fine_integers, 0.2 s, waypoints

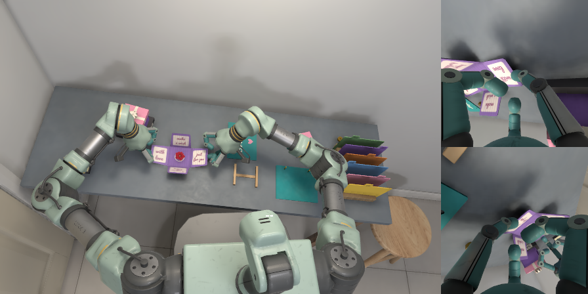R 477 35 833, -11 51 -85, -22 83 52, 10, tips 0 -1 147, 17 9 108, -17 10 108. L 498 250 830, -3 -31 -95, 10 95 -31, 11, tips 0 2 148, 16 -10 108, -17 -9 108. Base. Camera -14 144 1929, 43 -12 -90, -6 -99 11
47706,3504,83265,3792,-29566,-8325,1035,0,-112,14695,1688,919,10799,-1659,963,10847,49776,25042,83005,-1587,-30819,4880,1059,0,195,14797,1604,-989,10801,-1664,-935,10821,0,0,0

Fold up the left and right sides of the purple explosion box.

47793,4321,84734,3805,-29553,-8355,1004,0,64,14581,1700,920,10790,-1664,1002,10866,49655,24249,84699,-1605,-30806,4906,957,0,-68,14641,1611,-999,10793,-1676,-936,10813,3,-2,-3
